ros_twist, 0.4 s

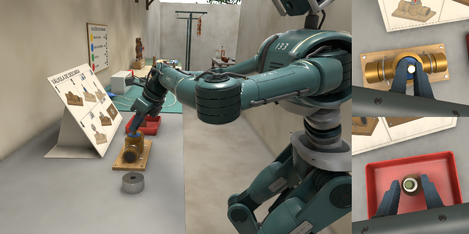R 608 -155 857, 53 8 -85, 14 -99 0, 36. L 565 111 904, 48 -11 -87, -23 -97 -1, 12. Base. Camera 332 897 1203, 11 -95 -31, -99 -13 3

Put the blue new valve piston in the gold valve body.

right_twist: {linear: {x: 0.000, y: 0.000, z: 0.000}, angular: {x: 0.00, y: 0.00, z: 0.00}}
right_gripper: {position: 0.036}
left_twist: {linear: {x: 0.000, y: 0.000, z: -0.022}, angular: {x: 0.00, y: 0.00, z: 0.00}}
left_gripper: {position: 0.000}
cmd_vel: {linear: {x: 0.000, y: 0.000}, angular: {z: 0.000}}
